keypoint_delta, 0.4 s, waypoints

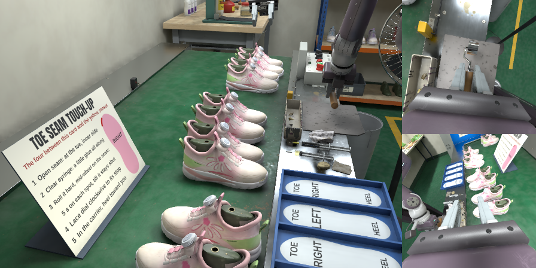R 197 196 1174, -13 49 -86, -97 11 22, 40. L 448 429 1128, 12 87 48, 97 1 -25, 21. Base. Camera 512, 0 46 89, 100 0 0

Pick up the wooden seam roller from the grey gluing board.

R500501500 L448478493444503508484505480 B500500500
